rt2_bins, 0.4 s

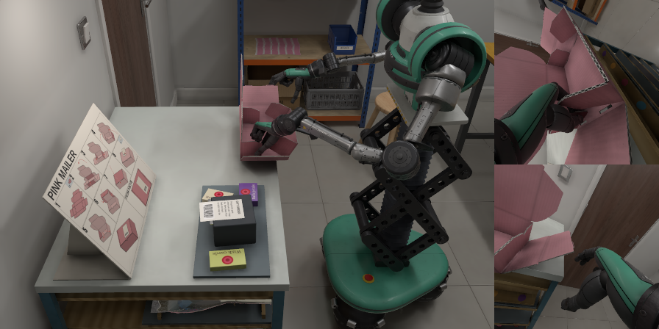R 432 -255 50, 45 12 -88, 87 -25 42, 85, tips 15 -3 124, 24 97 126, 6 97 125, -10 40 66, -21 39 59. L 536 106 23, 52 10 -85, -19 98 0, 0, tips 13 -37 125, 23 -49 125, 6 -48 121, -10 -43 56, -22 -42 51. Base. Camera 575 1402 901, 0 -81 -58, -100 0 0

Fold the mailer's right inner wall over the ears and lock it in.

0 128 128 128 128 128 128 31 128 128 128 128 128 128 128 128 128 128 128 128 128 128 128 129 128 130 129 130 128 255 128 128 128 128 128 128 128 128 128 128 128 128 128 128 128 128 128 128
